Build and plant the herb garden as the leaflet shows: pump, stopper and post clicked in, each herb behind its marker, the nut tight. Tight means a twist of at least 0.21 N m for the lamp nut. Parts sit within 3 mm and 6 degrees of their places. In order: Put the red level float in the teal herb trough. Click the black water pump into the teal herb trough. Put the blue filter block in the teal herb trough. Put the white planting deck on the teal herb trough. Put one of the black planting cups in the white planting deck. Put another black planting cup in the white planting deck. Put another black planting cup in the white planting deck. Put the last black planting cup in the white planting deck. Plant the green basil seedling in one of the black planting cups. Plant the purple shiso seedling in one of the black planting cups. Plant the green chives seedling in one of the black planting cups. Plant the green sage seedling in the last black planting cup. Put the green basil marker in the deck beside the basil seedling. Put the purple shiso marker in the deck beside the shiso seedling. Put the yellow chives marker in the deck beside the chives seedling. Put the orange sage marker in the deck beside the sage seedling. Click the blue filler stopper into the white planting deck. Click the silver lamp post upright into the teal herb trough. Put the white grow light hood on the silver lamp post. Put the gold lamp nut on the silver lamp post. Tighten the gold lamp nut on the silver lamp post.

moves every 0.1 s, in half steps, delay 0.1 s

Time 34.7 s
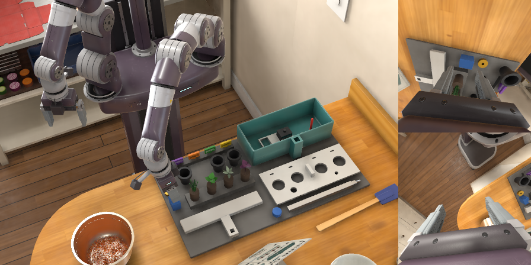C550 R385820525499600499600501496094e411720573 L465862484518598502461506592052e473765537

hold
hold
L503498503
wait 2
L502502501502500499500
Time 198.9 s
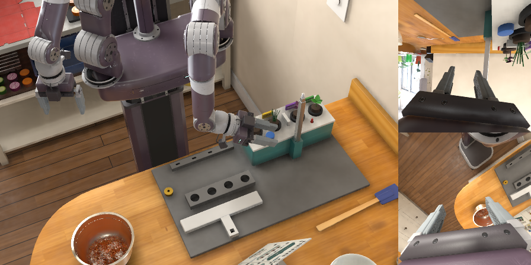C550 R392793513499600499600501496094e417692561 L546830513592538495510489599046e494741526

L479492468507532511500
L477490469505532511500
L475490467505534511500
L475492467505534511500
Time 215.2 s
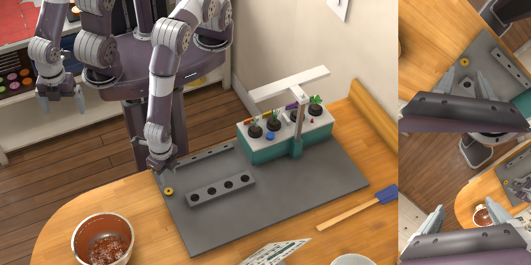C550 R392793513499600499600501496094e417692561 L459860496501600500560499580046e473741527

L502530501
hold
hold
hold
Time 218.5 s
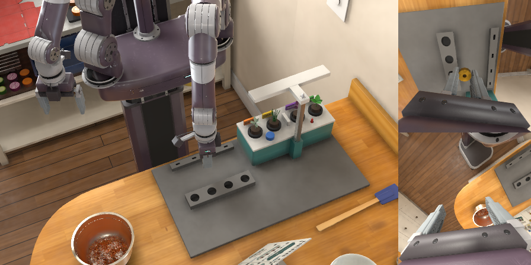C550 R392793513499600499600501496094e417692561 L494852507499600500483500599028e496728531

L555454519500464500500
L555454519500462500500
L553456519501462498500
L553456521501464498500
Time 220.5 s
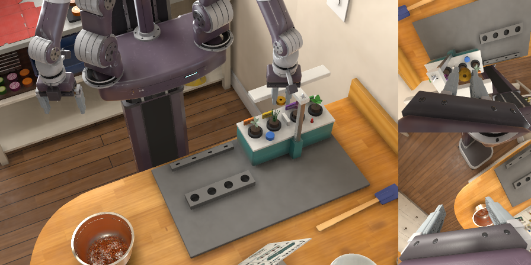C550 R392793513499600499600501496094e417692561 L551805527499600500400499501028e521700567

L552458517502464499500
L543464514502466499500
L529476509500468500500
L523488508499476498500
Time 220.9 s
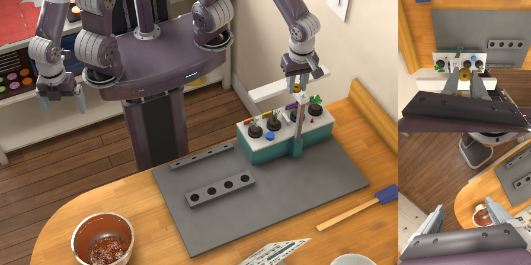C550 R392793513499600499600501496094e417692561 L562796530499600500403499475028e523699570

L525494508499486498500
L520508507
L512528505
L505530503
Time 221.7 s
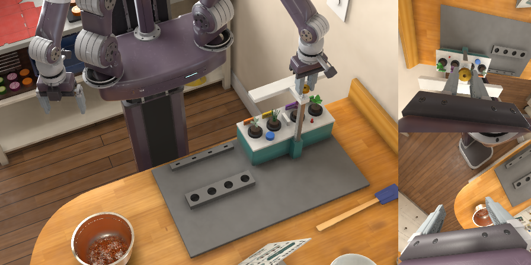C550 R392793513499600499600501496094e417692561 L568800532500600500407500463028e527701569

hold
hold
L498502501502500501500
L498506501504500501500
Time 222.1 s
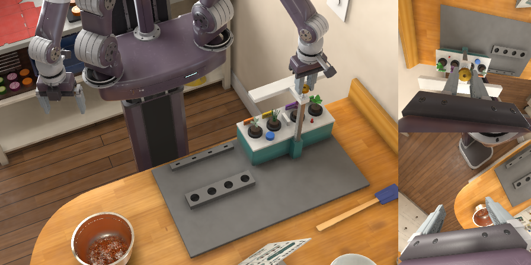C550 R392793513499600499600501496094e417692561 L568800532500600500407500463028e527701569

L498508501
L498508501
L498508501
L499508502
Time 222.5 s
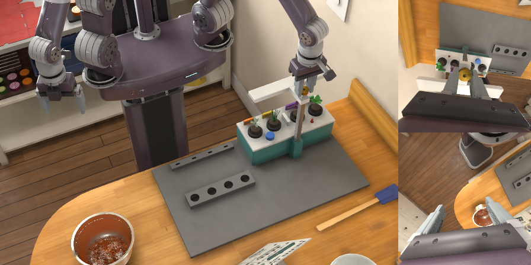C550 R392793513499600499600501496094e417692561 L567802532499600502407500463028e528701568

L499508502
L499508502
L499510502
L499510502
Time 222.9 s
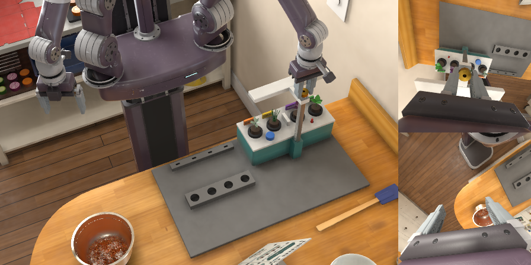C550 R392793513499600499600501496094e417692561 L567804532499600502407500463028e528702567

L499508502
L499508502
L499498502
hold
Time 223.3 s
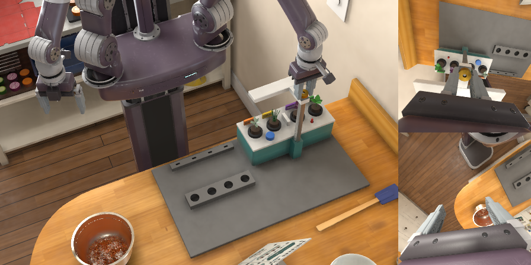C550 R392793513499600499600501496094e417692561 L567805531499600501407500463028e529703567

hold
hold
hold
hold
L499498502500514500500
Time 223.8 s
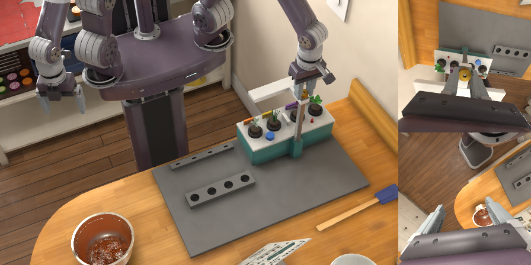C550 R392793513499600499600501496094e417692561 L567805531499600501407500463028e529703567

L499500502501556502500
L499500502501594502500
L499502502501608502500
L499502502499610502500
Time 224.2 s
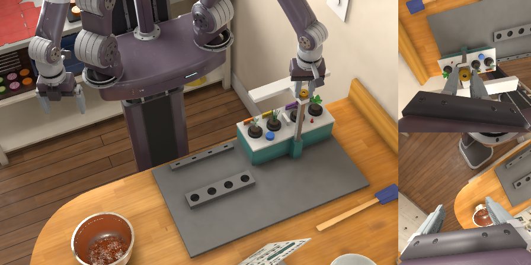C550 R392793513499600499600501496094e417692561 L568805531500600502401500511028e529703567

L499502502499610504500
L499502502501610504500
L497500503501612504500
L497502503501612504500
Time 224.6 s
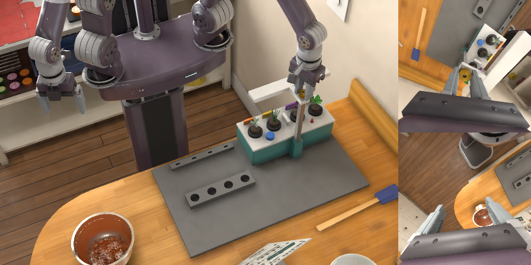C550 R392793513499600499600501496094e417692561 L568805531501600501441499580028e529703567

L499502502501610504500
L499502502501610504500
L497502503503612503500
L499500502502612501500
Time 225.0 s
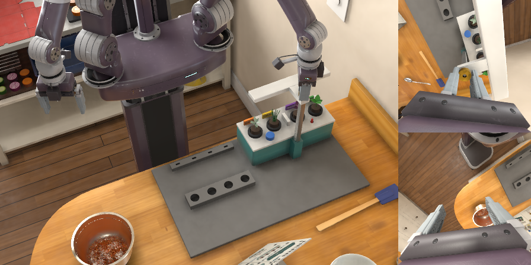C550 R392793513499600499600501496094e417692561 L568805531500600500519500598028e529702567

L499500502501612502500
L499502502501612502500
L497502503502610501500
L497500503501610502500
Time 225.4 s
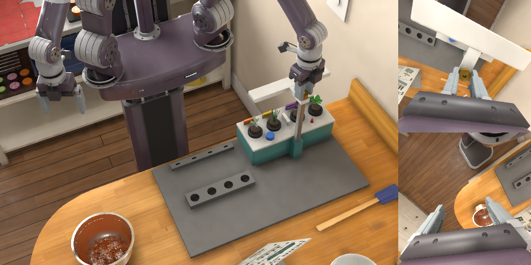C550 R392793513499600499600501496094e417692561 L568805531500600500586500551028e529703567

L499500502501612504500
L499502502501612502500
L497500503501612502500
L499500502501612502500
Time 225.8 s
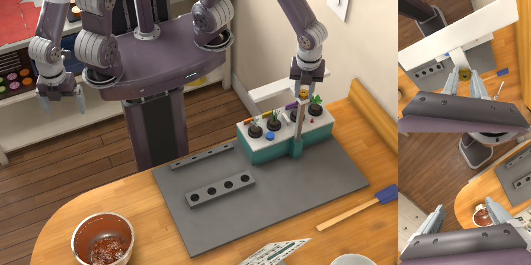C550 R392793513499600499600501496094e417692561 L568805531500600501596500471028e529703567

L499502502501610504500
L497502503501610504500
L497502503501612504500
L499500502501612504500
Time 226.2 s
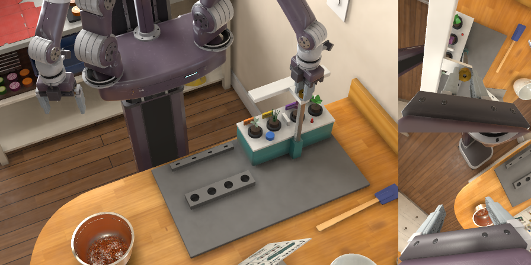C550 R392793513499600499600501496094e417692561 L567805531500600501543501410028e529703567

L499502502501610504500
L499502502501596504500
L499502502501556502500
hold
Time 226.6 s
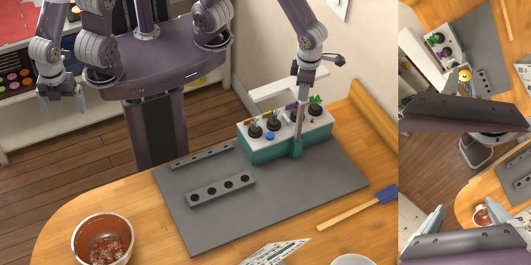C550 R392793513499600499600501496094e417692561 L567806531499600501472501404028e529703567

hold
L501498502500500500500
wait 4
L499498502500500500510
hold
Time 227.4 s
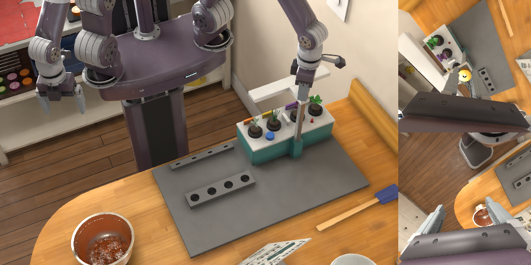C550 R392793513499600499600501496094e417692561 L568806531499600501468500405028e529703567

hold
L500500500
L498500501502476499500
L498500501502434499500
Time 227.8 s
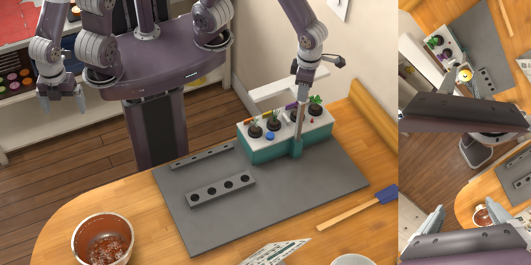C550 R392793513499600499600501496094e417692561 L568806532499600501468500405038e529703567

L498500501502404499500
L499500502500392500500
L499500502499392498500
L498498501501392498500
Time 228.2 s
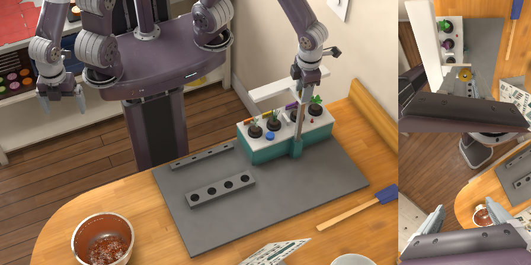C550 R392793513499600499600501496094e417692561 L567806532498600501530501405038e529703567

L498498501502392499500
L500498500500392500500
L500500500500392500500
L500500500500392500500
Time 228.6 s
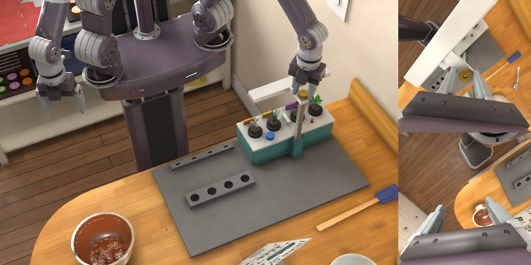C550 R392793513499600499600501496094e417692561 L567806532498600500590502456038e529703567

L498498501501394498500
L498498501501394498500
L498498501500392500500
L501498502500392500500
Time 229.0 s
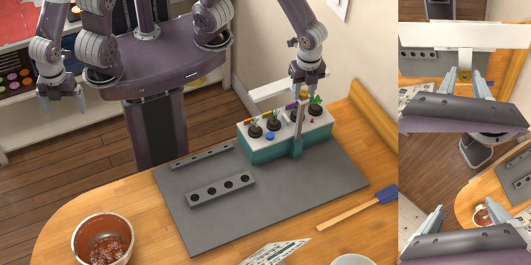C550 R392793513499600499600501496094e417692561 L567806531499600500594501533038e529703567

L501498502500392500500
L498500501499392498500
L498500501501392498500
L498498501502394499500
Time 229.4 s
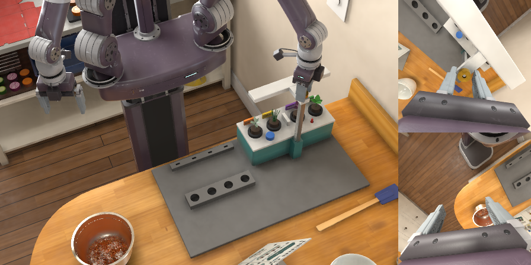C550 R392793513499600499600501496094e417692561 L567806532500600500541500591038e529703567

L500498500500394500500
L501498502499392498500
L501500502499392498500
L499498502499392498500
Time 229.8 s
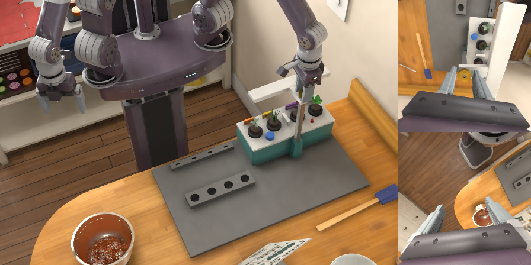C550 R392793513499600499600501496094e417692561 L568806531500600501462499593038e529703567

L498498501500392500500
L498498501500394500500
L499500502501394498500
L499500502501392498500
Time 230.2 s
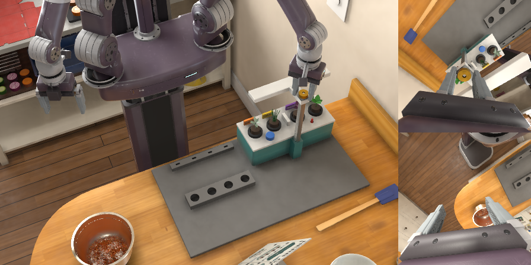C550 R392793513499600499600501496094e417692561 L567806532500600501407499537038e529703567

L498500501500416500500
L500500500500460500500
hold
hold
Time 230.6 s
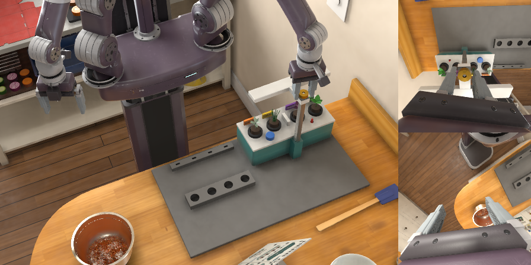C550 R392793513499600499600501496094e417692561 L567806532499600501402500480038e529703567

L498498501500500500500
L498498501500500500462
hold
hold
hold
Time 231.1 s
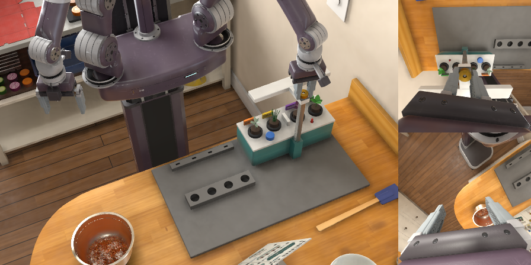C550 R392793513499600499600501496094e417692561 L567806532500600502402500480028e529703567

L499500502500524500500
L499500502500568500500
L498500501498598501500
L498500501499606502500
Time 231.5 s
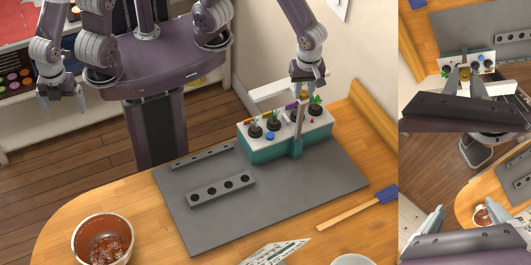C550 R392793513499600499600501496094e417692561 L568806532500600501400500503028e529703567

L499500502499608502500
L498500501501608502500
L498500501501608502500
L499500502501608502500
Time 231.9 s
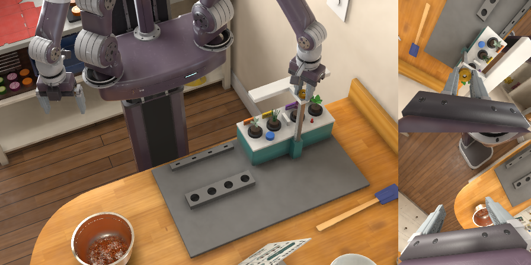C550 R392793513499600499600501496094e417692561 L568806531501600501433500574028e528703567

L497500503501608502500
L496498501501608502500
L497498503501608504500
L497498503501608504500
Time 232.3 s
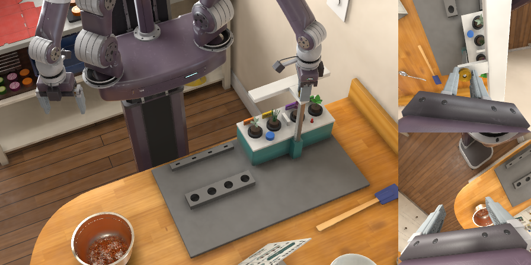C550 R392793513499600499600501496094e417692561 L568806531501600500507500600028e528703567

L497498503501610502500
L497498503501610502500
L497498503501608502500
L497498503501608502500
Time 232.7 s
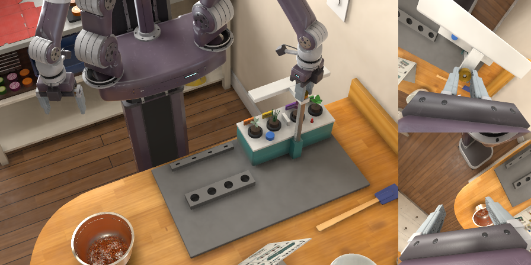C550 R392793513499600499600501496094e417692561 L568806531499600500577501563028e529703567

L497498503501608502500
L497498503501608502500
L497498503499608502500
L497498503499608502500
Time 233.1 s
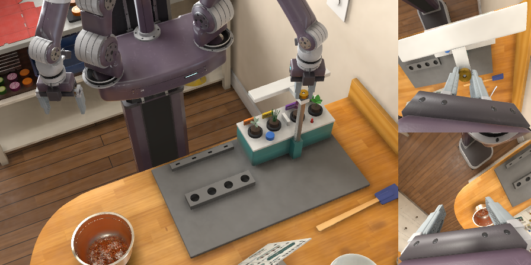C550 R392793513499600499600501496094e417692561 L568806531499600500599501488028e529703567

L497498503501608502500
L499498502501608502500
L499498504501608504500
L499498504501608504500
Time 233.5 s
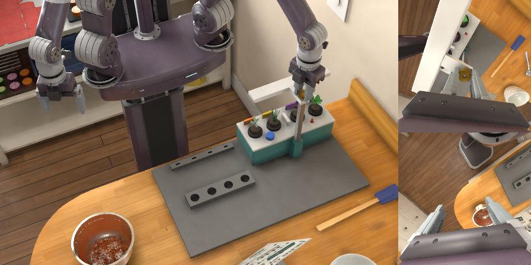C550 R392793513499600499600501496094e417692561 L567806531499600500560500420028e529703567

L499498502501608502500
L499498502501610502500
L499498502501586502500
L499498502502540499500
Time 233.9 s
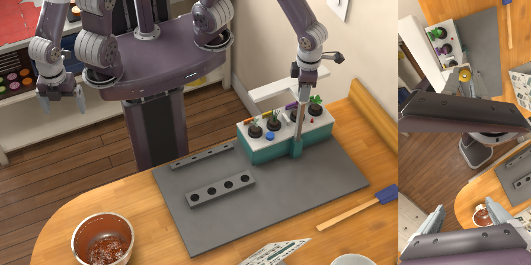C550 R392793513499600499600501496094e417692561 L567806531499600501483501402028e529703567

L499498502502510499500
hold
hold
L499498502500500500510
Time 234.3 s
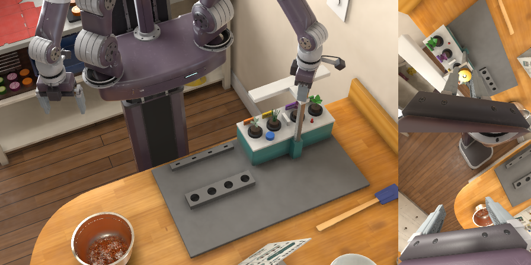C550 R392793513499600499600501496094e417692561 L567806531499600501465501406028e529703567

hold
hold
hold
L500498500502476499500
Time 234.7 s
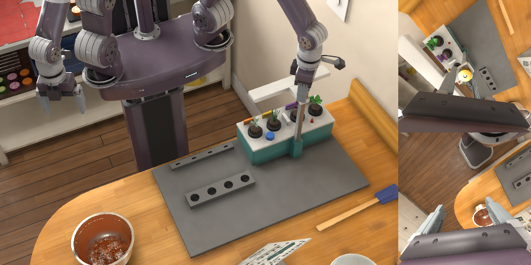C550 R392793513499600499600501496094e417692561 L567806532499600501465500406038e529703567

L500498500502432499500
L498498501501402498500
L499500502501394498500
L499498502501394498500
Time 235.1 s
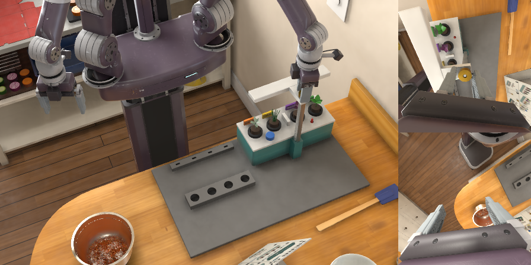C550 R392793513499600499600501496094e417692561 L567806532499600502517502401038e529703567

L500498500500392500500
L500498500500392500500
L498500501501392498500
L498500501501392498500
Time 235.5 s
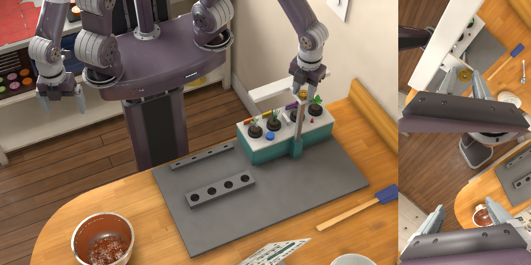C550 R392793513499600499600501496094e417692561 L567806532498600501583502444038e529704567

L498498501502392499500
L501498502502392499500
L501498502501394498500
L498498501499394498500
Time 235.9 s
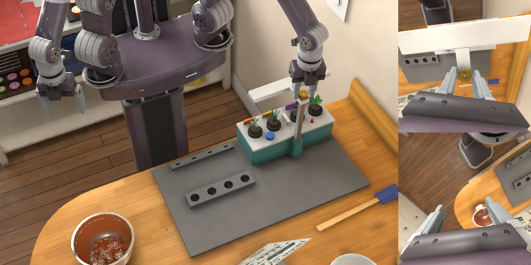C550 R392793513499600499600501496094e417692561 L567806532498600501598501521038e529704567

L498498501499392498500
L498498501501392498500
L498500501502392499500
L500500500500392500500
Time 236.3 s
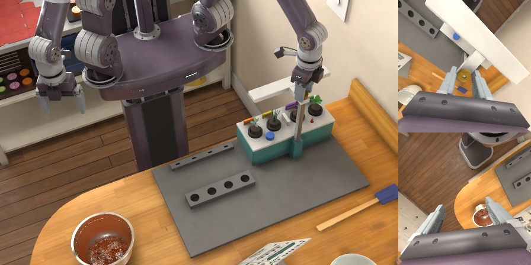C550 R392793513499600499600501496094e417692561 L567806532499600501553499585038e529703567

L501498502499392498500
L501498502501394498500
L498498501501394498500
L498498501499392498500
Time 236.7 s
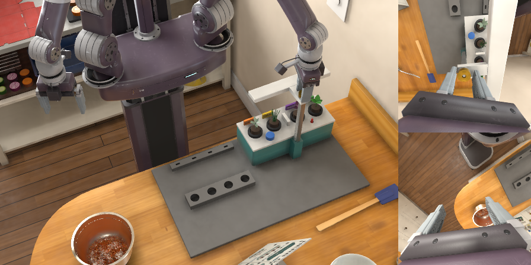C550 R392793513499600499600501496094e417692561 L568806532499600501475499597038e529703567

L498498501499392498500
L499500502502392499500
L501500502502394499500
L500498500501394498500
